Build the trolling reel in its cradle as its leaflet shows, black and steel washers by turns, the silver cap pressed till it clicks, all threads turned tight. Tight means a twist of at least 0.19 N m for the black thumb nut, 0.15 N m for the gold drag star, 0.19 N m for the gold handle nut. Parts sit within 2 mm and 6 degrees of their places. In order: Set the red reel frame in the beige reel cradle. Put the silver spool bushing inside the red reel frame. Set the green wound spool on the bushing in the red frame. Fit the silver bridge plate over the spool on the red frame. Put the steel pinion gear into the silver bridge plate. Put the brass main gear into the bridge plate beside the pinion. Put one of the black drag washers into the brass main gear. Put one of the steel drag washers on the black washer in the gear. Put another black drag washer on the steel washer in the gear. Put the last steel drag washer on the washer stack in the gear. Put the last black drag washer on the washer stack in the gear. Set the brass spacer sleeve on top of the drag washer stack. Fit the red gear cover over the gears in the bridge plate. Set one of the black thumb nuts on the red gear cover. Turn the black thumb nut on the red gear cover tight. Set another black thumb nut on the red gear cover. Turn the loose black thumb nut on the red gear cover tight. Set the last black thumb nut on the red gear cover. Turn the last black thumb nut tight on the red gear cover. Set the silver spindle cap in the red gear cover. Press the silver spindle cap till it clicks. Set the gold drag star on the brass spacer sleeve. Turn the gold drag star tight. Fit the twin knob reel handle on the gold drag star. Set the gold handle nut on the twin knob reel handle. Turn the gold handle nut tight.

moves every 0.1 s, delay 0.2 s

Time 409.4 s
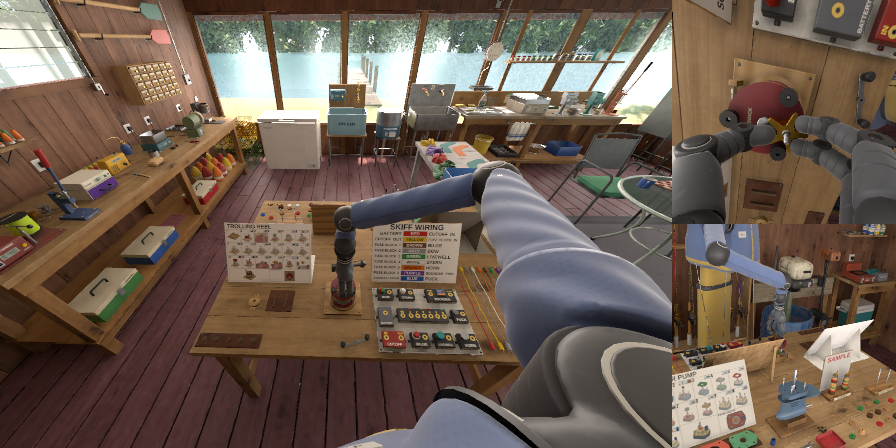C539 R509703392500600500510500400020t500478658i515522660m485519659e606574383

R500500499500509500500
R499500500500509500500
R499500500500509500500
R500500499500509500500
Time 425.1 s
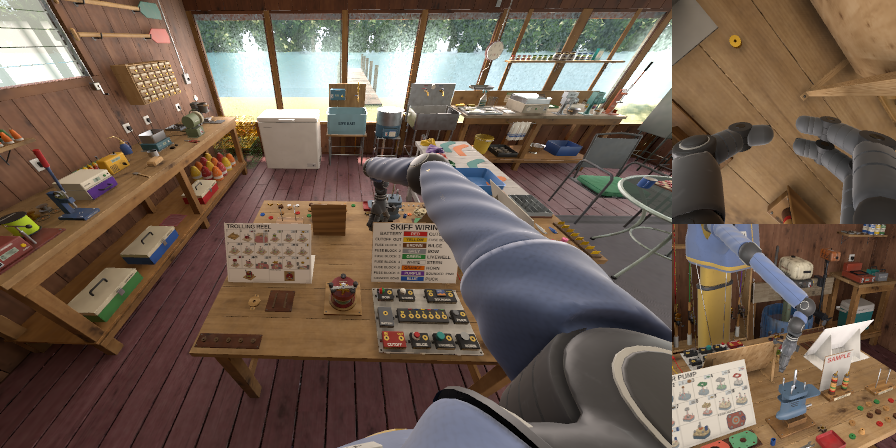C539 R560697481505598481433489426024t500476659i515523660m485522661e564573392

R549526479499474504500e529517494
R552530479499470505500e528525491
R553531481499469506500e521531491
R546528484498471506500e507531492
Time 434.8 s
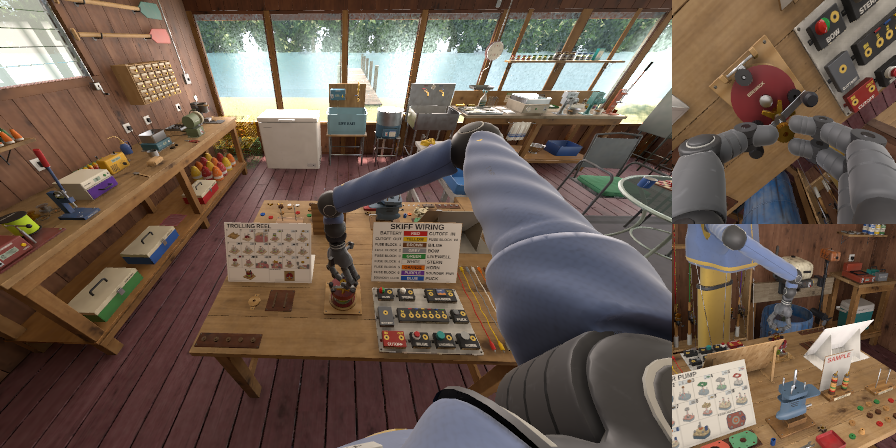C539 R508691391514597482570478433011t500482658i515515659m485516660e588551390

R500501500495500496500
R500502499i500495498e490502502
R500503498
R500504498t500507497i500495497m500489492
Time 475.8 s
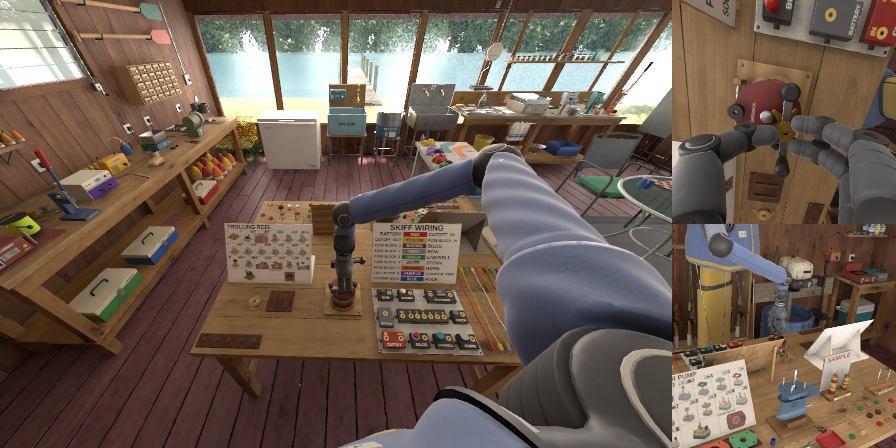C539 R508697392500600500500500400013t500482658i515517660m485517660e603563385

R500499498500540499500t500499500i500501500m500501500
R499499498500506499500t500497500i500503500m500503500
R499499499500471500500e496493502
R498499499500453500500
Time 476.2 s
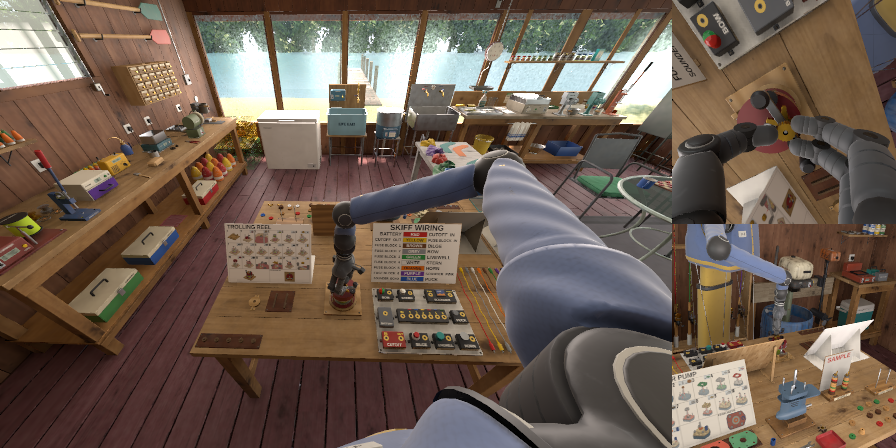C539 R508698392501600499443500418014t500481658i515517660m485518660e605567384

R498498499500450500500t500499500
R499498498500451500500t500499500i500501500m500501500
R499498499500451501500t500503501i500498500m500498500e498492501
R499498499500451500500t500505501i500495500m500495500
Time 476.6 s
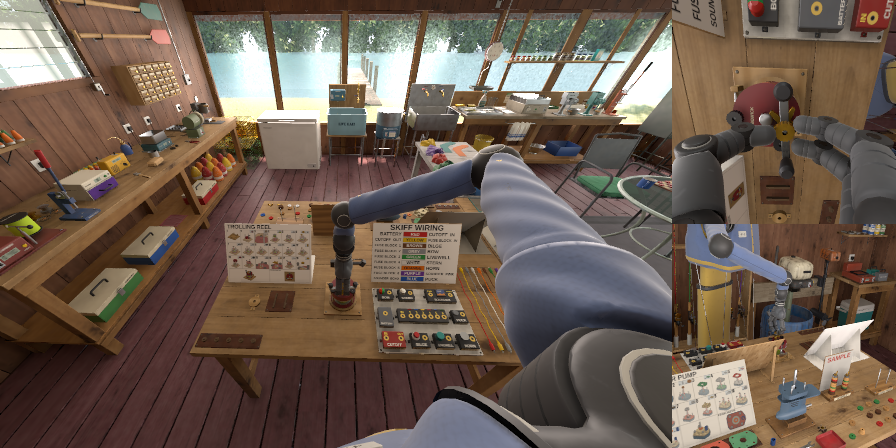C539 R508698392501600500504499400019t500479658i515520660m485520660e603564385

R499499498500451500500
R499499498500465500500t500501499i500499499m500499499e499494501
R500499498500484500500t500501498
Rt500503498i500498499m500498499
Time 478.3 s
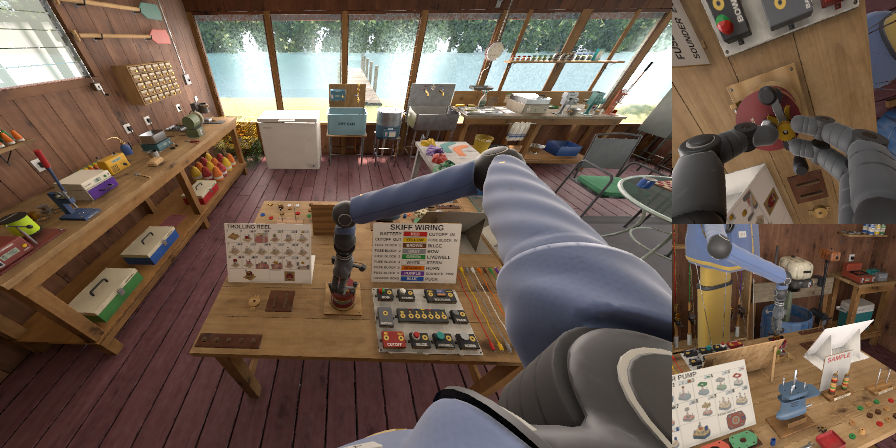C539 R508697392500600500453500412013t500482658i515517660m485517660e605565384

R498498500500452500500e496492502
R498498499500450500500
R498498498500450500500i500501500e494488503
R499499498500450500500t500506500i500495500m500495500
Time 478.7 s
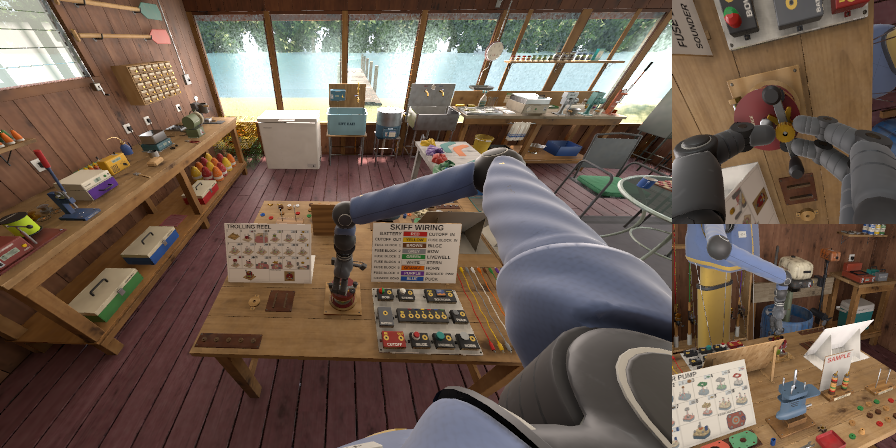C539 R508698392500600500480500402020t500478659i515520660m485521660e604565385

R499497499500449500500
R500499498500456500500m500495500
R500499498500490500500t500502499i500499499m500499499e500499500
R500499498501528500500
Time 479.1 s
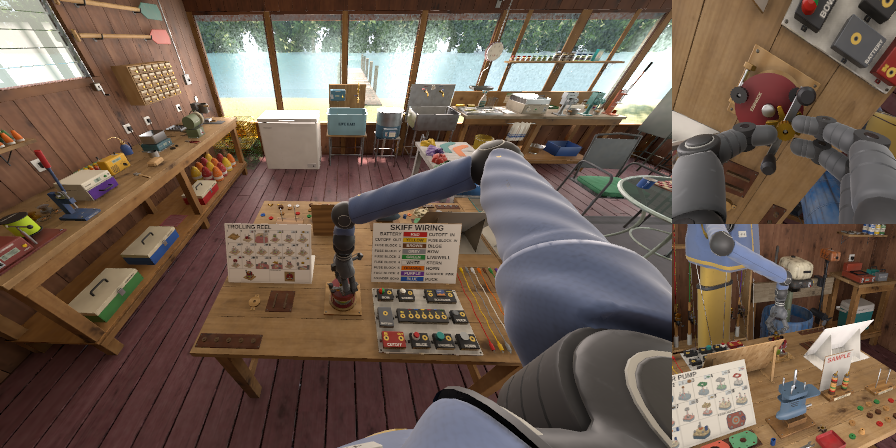C539 R508698392501600500551499414014t500481659i515517660m485518660e602561386

R500499499501547500500t500502498m500499498
R501499499500551500500t500503498i500497498m500497498e506510497
R500499498500550500500t500504498m500496498
R500499498500550500500t500503499i500497499
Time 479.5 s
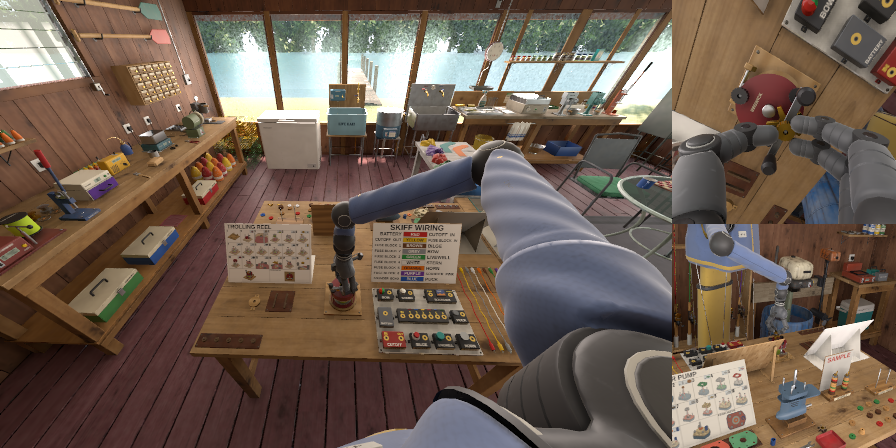C539 R508697392500600500534500406013t500482658i515517660m485518660e603562385

R500499498500549500500t500501500i500499500m500498500e505511497
R500499498500548500500t500499500i500501500m500501500
R499499498500521500500t500498500i500503500m500502500
R499499499500483500500t500497500i500504500m500503500
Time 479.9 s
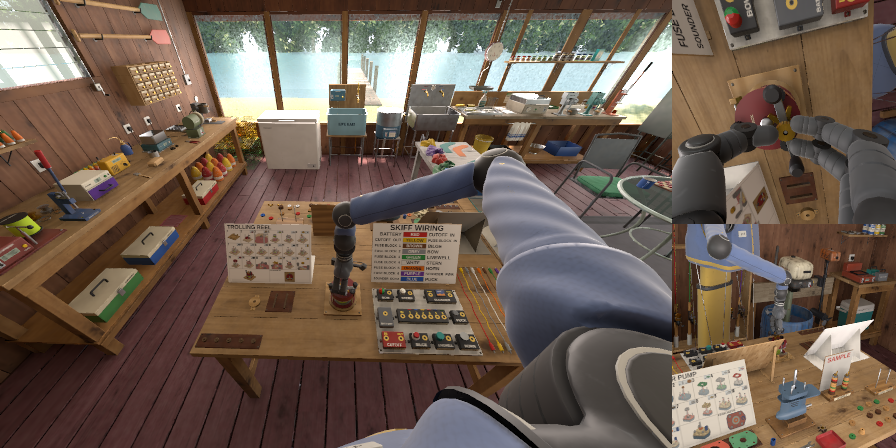C539 R508698392500600500463500407013t500482658i515516660m485518660e605566384

R499499499500458500500e496493502
R499499499500451500500
R498498499500450500500t500499500e494489503
R499498498500450500500
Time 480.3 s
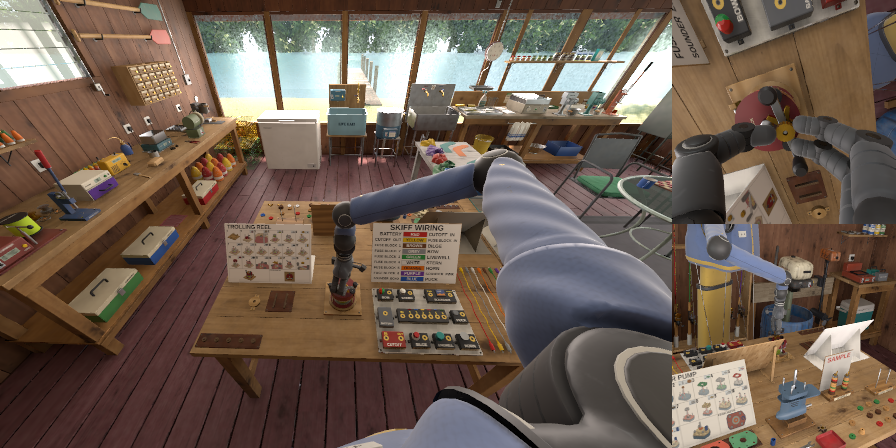C539 R508698392500600499470500404019t500479658i515520660m485520660e604565385

R498498499500450500500t500505500i500495500m500495500
R499499498500450500500e496492502
R499498499500466500500
R500498499500501500500t500501499i500500499m500499499
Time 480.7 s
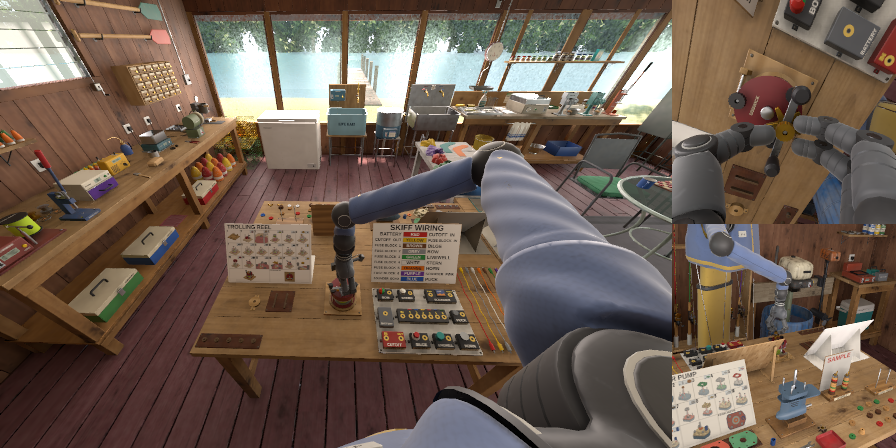C539 R508698392501600499541499409018t500479658i515520660m485520660e602561386

R500499498501530500500i500500499
R500499498501542500500t500503499i500497499m500496498e507510497
R500499499500543500500t500502500i500498500m500498500
R500499499500543500500t500501500i500500501m500500501
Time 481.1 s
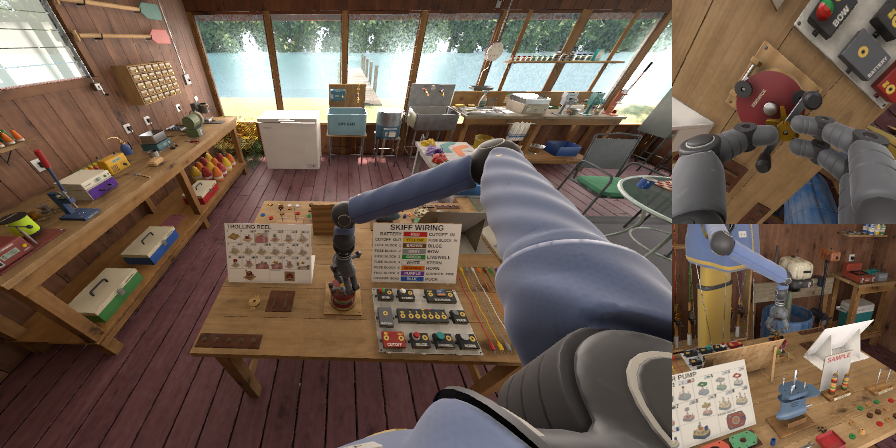C539 R508697392501600500549500413013t500482658i515517659m485517660e602561386

R499500498500528500500t500499500i500501500m500502500e501506499
R497502498500496500500t500497500i500503500m500503500
R496503498500470500500t500497500i500504500m500503500
R497501498500460500500t500498500
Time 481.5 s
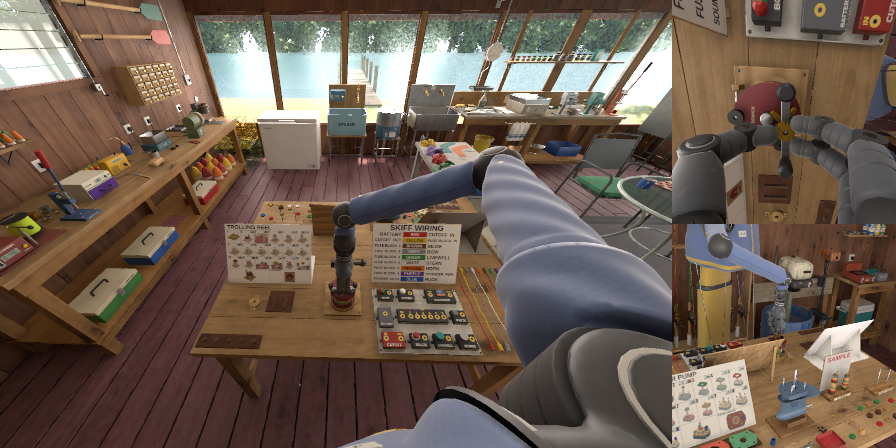C539 R508698392500600500496500400013t500481658i515517660m485518661e603564385

R499499498500460500500t500501500i500499500m500494499e496491502
R500498497500460500500i500499500m500494499
R500498497500467500500t500501500m500494499
R499498498500482500500i500501500m500495500
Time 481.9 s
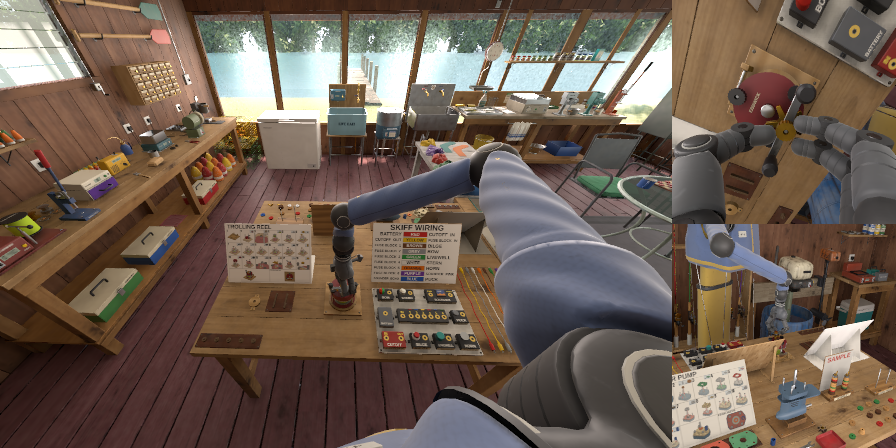C539 R507699391500600500544499410019t500479658i515520660m485519661e601562386

Rm500495500
Rt500502499i500498499m500499499
Rt500506497i500494498m500497498
R500499499501502500500t500509495i500492496m500495496
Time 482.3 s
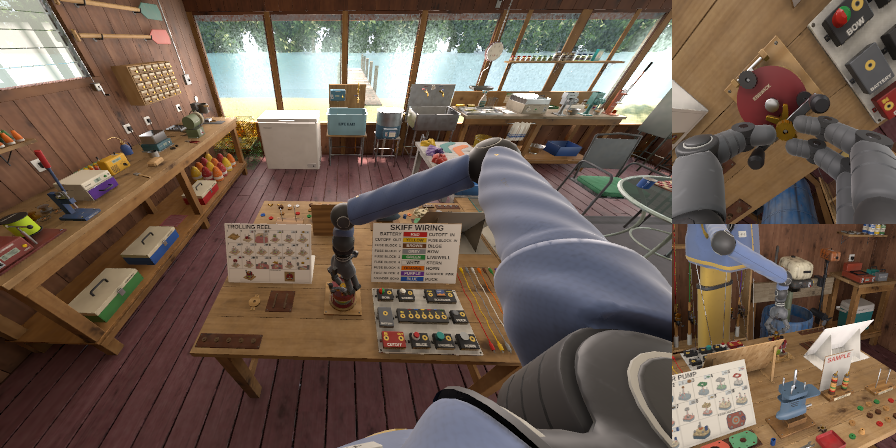C539 R507699391501600499569499428015t500479659i515520660m485512660e600560386

R500499499500504500500t500508496i500493497m500495497
R500499499500508500500t500508496i500492496m500494497
R500499499500512500500t500510495i500490495m500493496
R500499499500514500500t500511494i500489495m500492496
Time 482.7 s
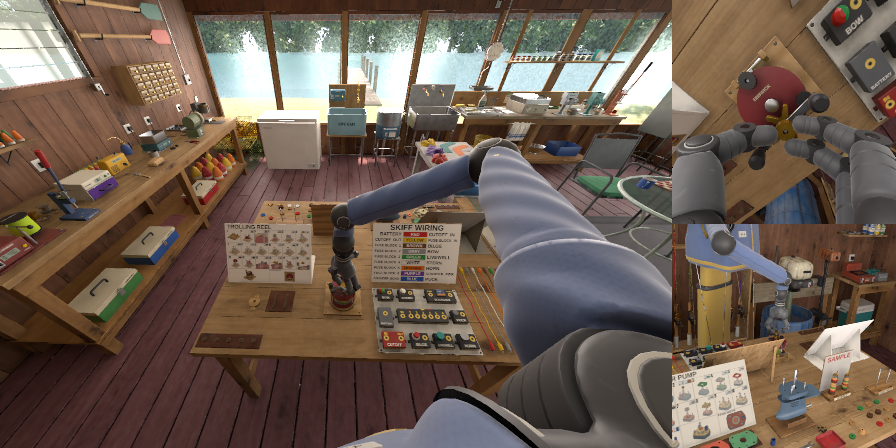C539 R507699391501600500567499426012t500481657i515519660m485512659e601560386

R500499499500515500500t500513493i500487494m500491495
R500499499501515500500t500514492i500486493m500489494
R500499499501516500500
R500499499500516500500t500516491i500484492m500488493e502503499
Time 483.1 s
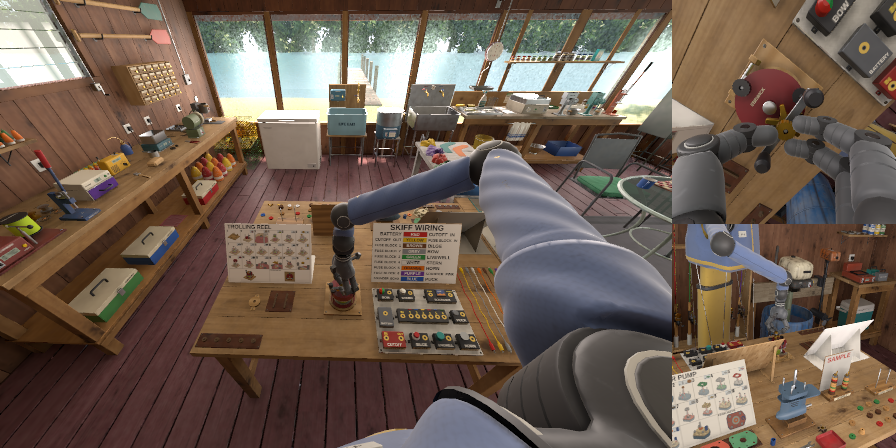C539 R507699391500600499552499414011t500481657i515519660m485511659e601561386

R500499499500516500500
R500499499500515500500m500492497
R500500499500515500500t500516491i500481491m500498502
R500500498500516500500
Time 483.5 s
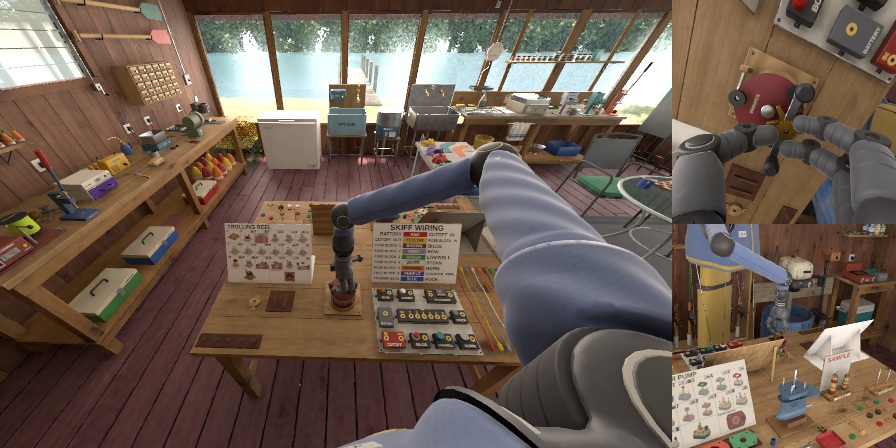C539 R507698392501600500531500405007t500483658i515520660m485504654e602562386

R500500498500516500500i500480490m500500502
R500501498500516500500e502504499
R500501498500516500500
R500501498500516500500t500516490i500480488m500501501
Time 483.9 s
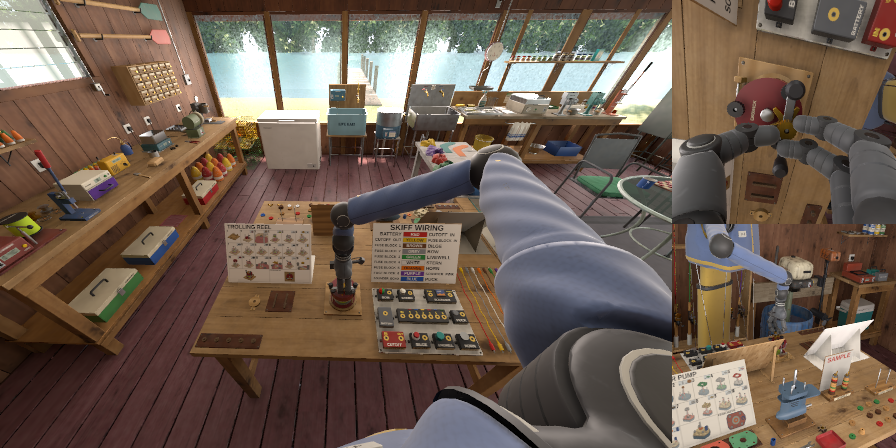C539 R507698392501600500509500400005t500483658i515520661m485503656e602564386

R500501498500516500500
R500501498501516500500
R500501498501516500500
R500501498500514500500i500479487m500501502
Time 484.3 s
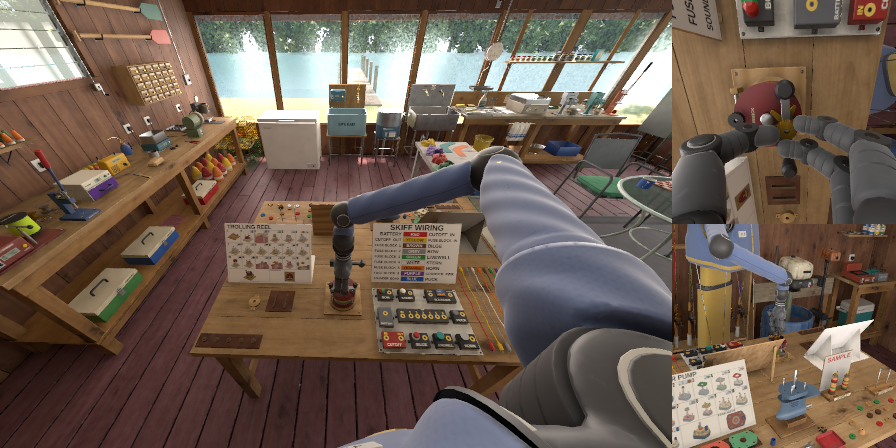C539 R508698392501600499486500401005t500484658i515520661m485503656e603565385

R499501498500510500500
R499501497500507500500e503502499
R499501497500506501500
R499501498500505500500m500502503
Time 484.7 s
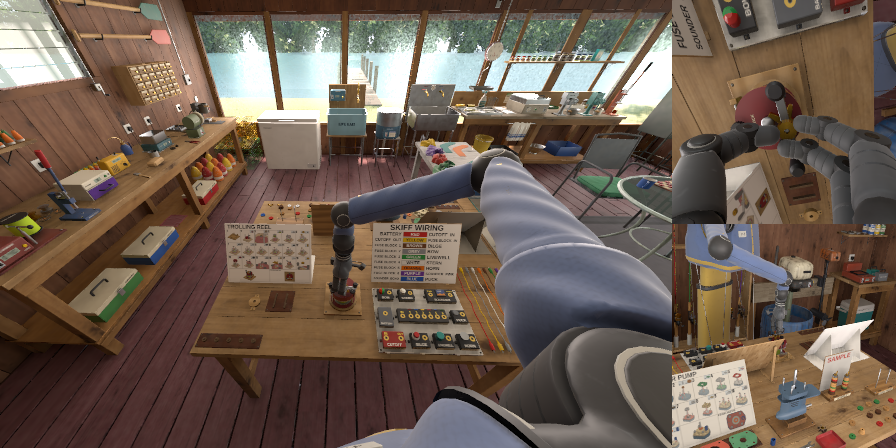C539 R508698392501600500468500405005t500484658i515520661m485503656e603566385

R499501498500505500500
R499501497500506500500
R499499499500500500500
Ri500478486m500503504
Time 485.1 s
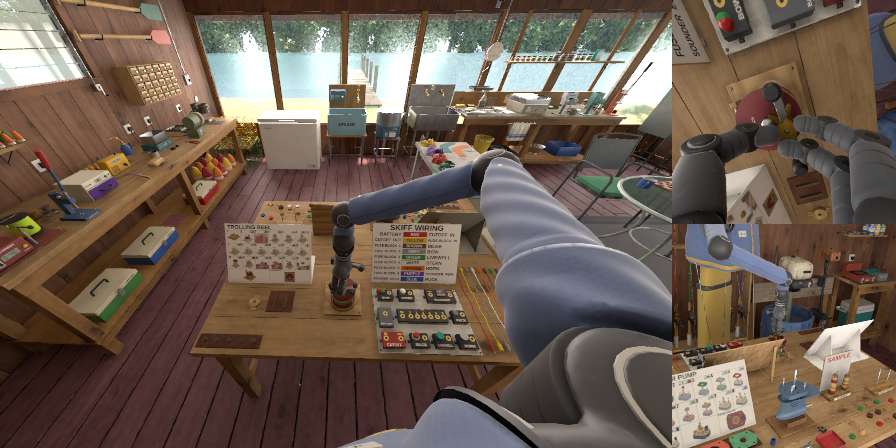C539 R508698392501600499461500408006t500484658i515520661m485503656e604567385

hold
R499499498
hold
hold
R499500498500502500500t500515489i500477484m500504505
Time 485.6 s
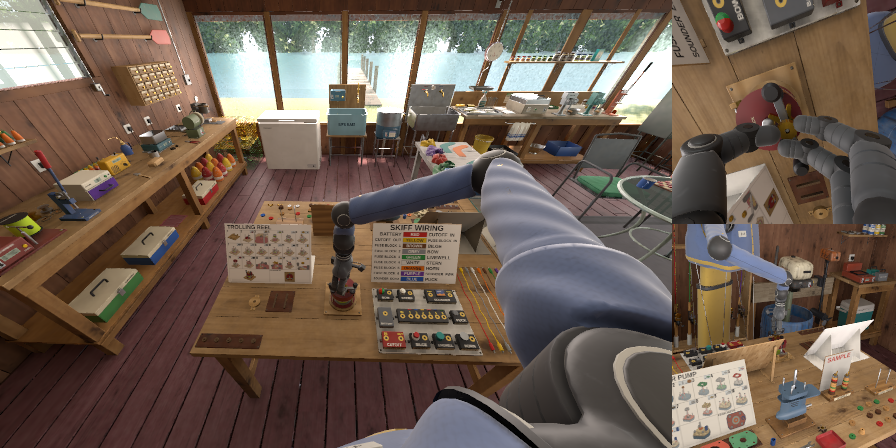C539 R508698392500600499461500408005t500484658i515520662m485504656e604567385

R499501497501506500500
R499501497501507500500
hold
hold
R499501497500500500500
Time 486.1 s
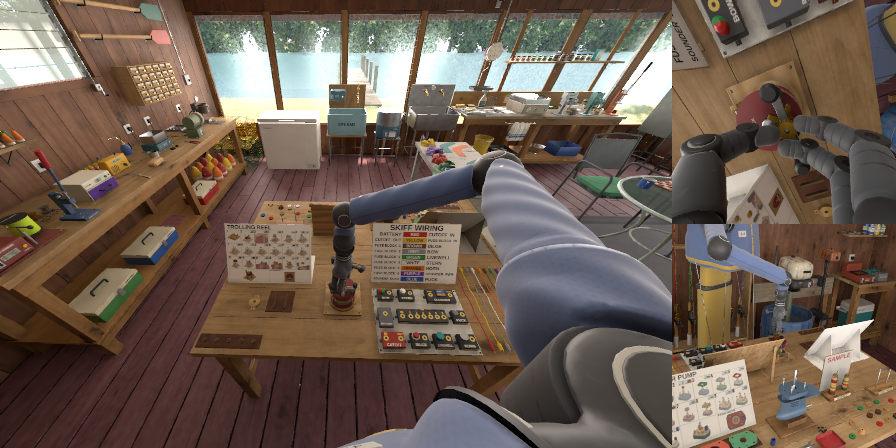C539 R508698392500600500456500410006t500484658i515520661m485504657e604567384

R500501497500497500500m500505506
R500500498500494500500
R500500498500492500500
R501499498500492499500
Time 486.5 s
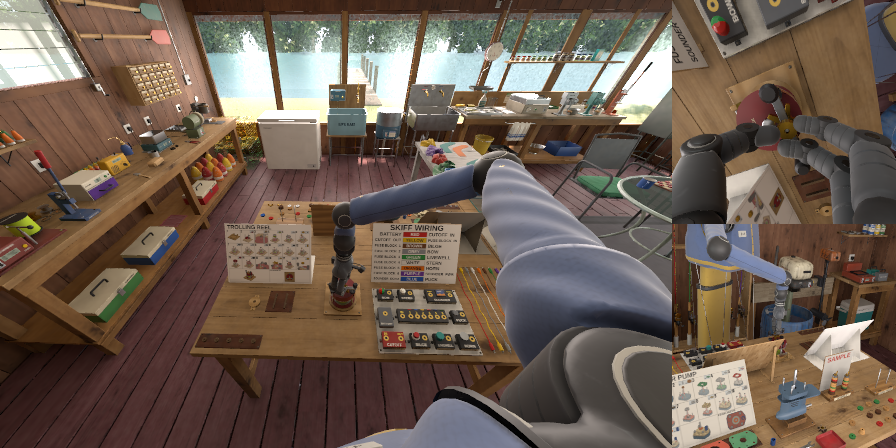C539 R508698392500600500457500409005t500484658i515520661m485503657e605567384

R501499498500495499500i500477483m500507507
hold
R500499499500499500500
hold
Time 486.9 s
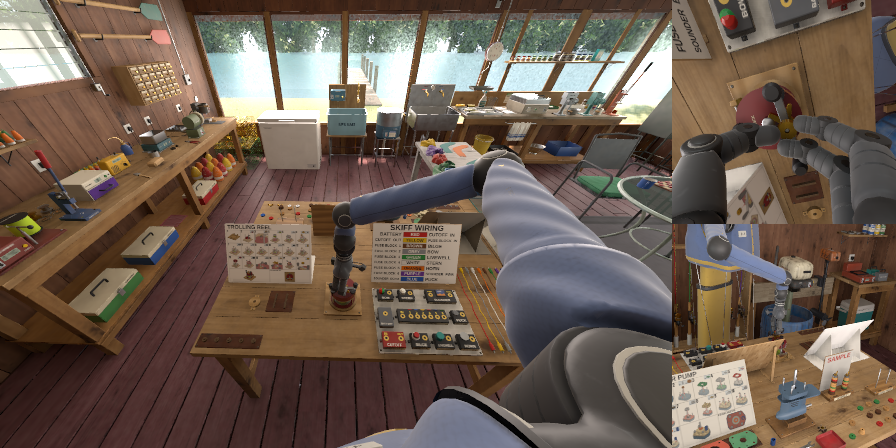C539 R508698392500600500466500406005t500484658i515520661m485503657e605567384

hold
hold
R500499499500499499500i500476482m500508507
R500499500500498499500
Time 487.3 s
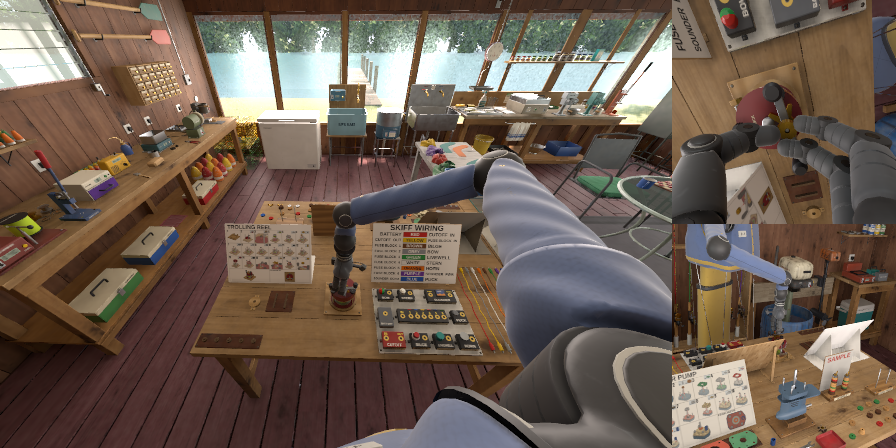C539 R508698392500600500467500406005t500484658i515520661m485503657e605567384

hold
hold
R499499500
hold
hold
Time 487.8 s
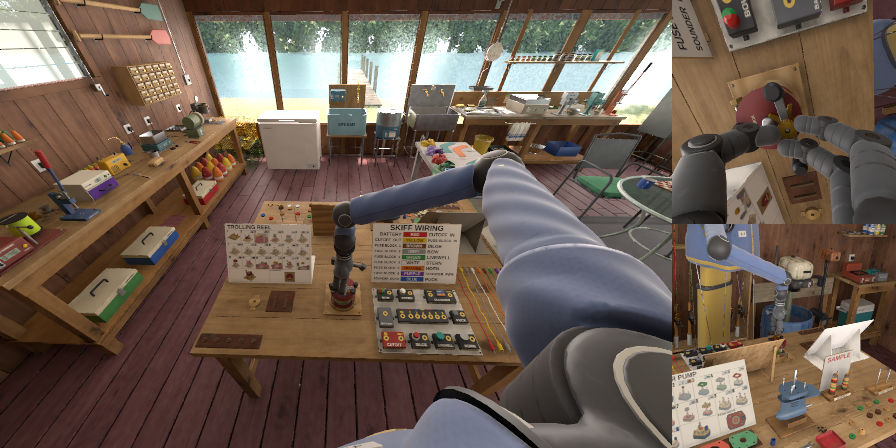C539 R508698393500600500468500405005t500484658i515521661m485503657e605567384

R499498500500501500500i500475481
R498498500500502500500
R498498499501503500500
R498497499501503500500
Rt500514489i500476481
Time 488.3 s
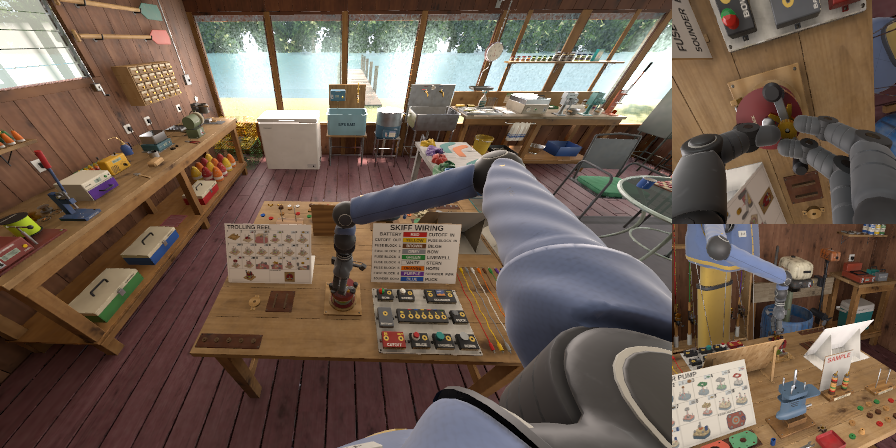C539 R508698393500600500466500406005t500484658i515521662m485503658e605567384

hold
Rt500515489i500475481m500507506
hold
Rt500512492i500481489m500505505
Rt500504498i500493496m500502502
R499497499t500499500i500501500m500501500
R499496499t500497500i500502500m500502500
Rt500496500i500504500m500504500
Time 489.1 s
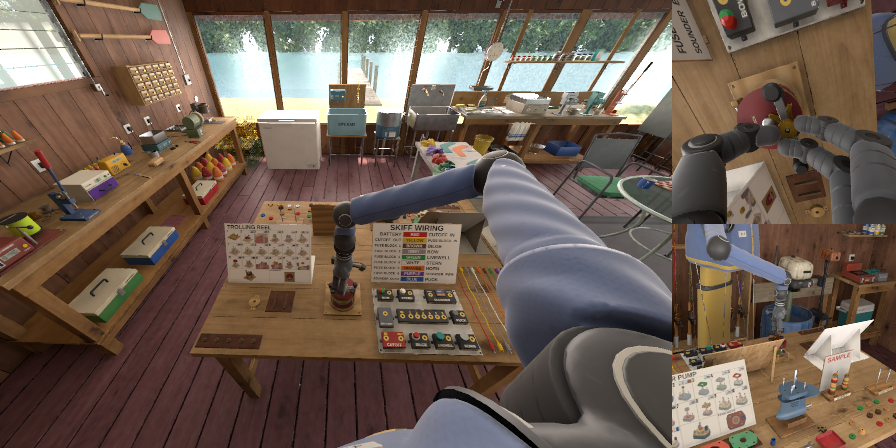C539 R508698393500600501464500407005t500485659i515521662m485503658e605567384

R499497498t500495500i500505500m500505500
R499496498t500493500i500506499m500516501
R499488499t500495500i500502499
R500478499i500497499m500511501e501487500
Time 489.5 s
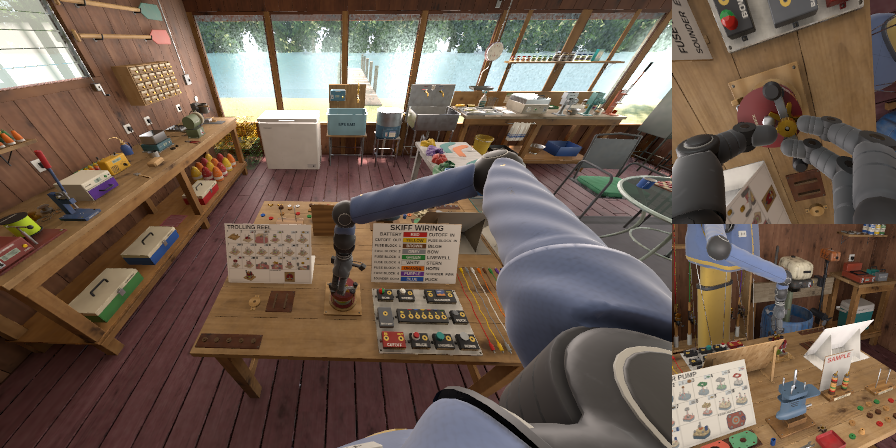C539 R508697393500600500464500407015t500480659i515525662m485508658e605567384

R500466499m500505501
R499458498
R499459498
R498465499499500499500
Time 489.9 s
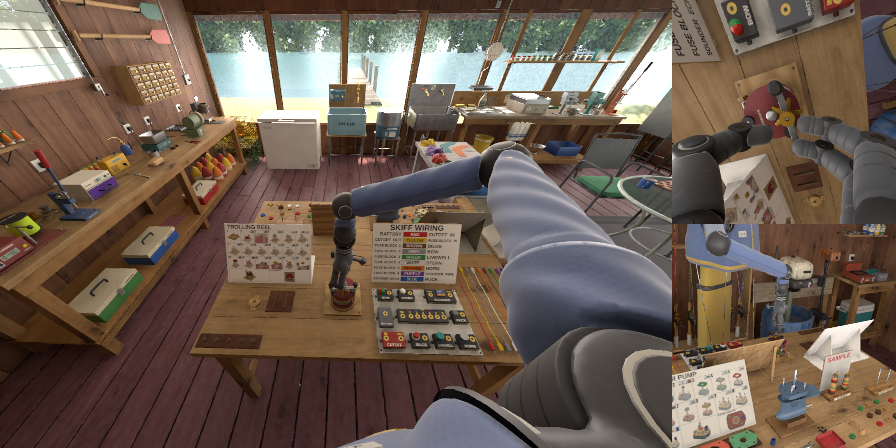C539 R508687393499600501464501407025t500476658i515524660m485522660e606561384

R499475499
R499483499i500499500
R499491498
Re498487501
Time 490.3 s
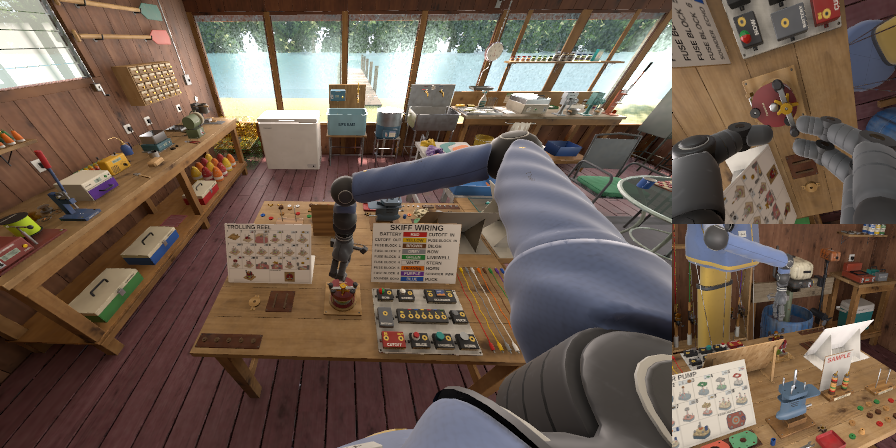C539 R508674393500600500464500407025t500475659i515523660m485522660e608555384

hold
R499498499
hold
hold
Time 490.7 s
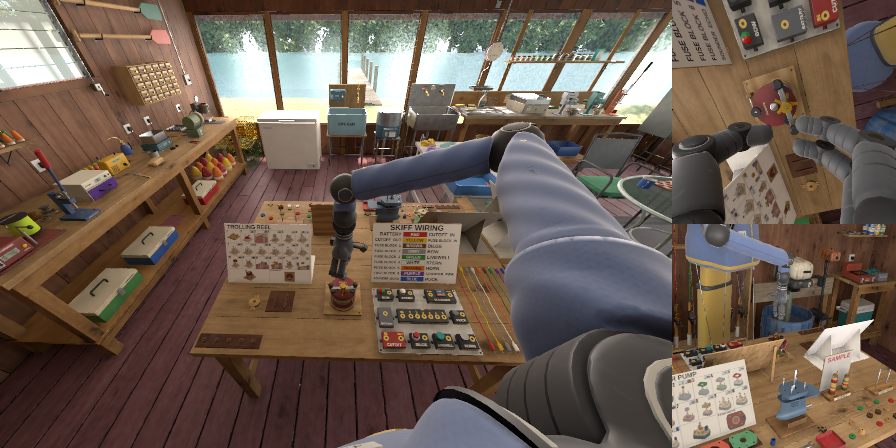C539 R508673393500600500464500407024t500475659i515522660m485522660e607550384

hold
hold
hold
hold
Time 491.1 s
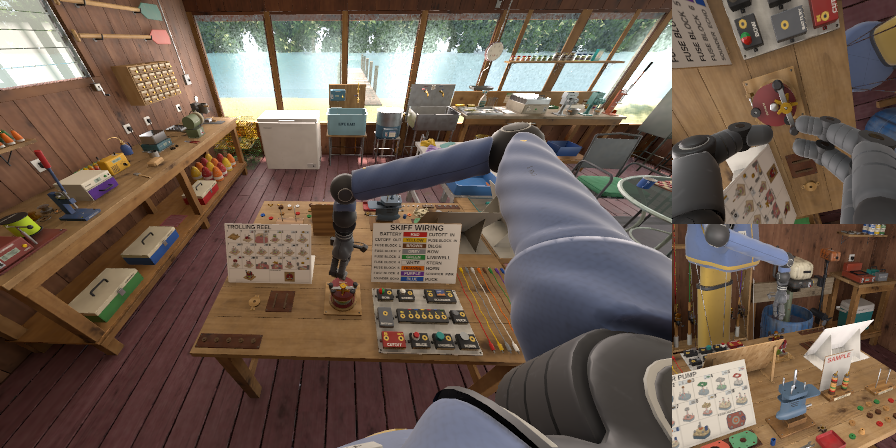C539 R508673393500600500464500407024t500475659i515522660m485522660e607550384

hold
hold
hold
hold
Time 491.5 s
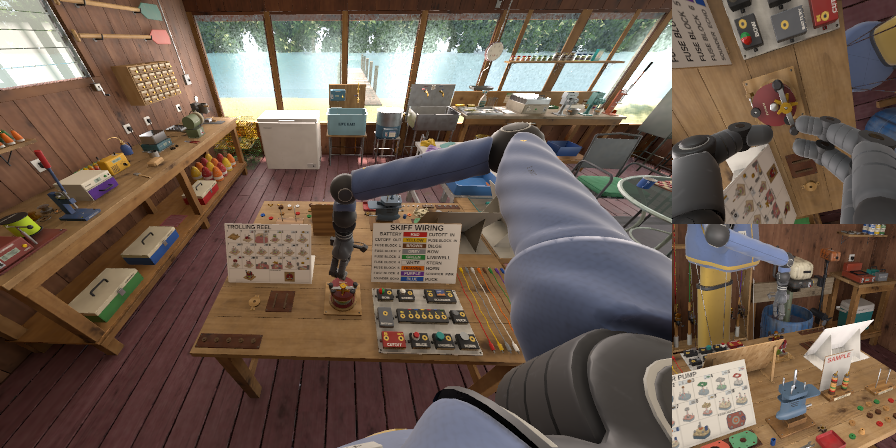C539 R508673393500600500464500407024t500475659i515522660m485522660e607550384

done
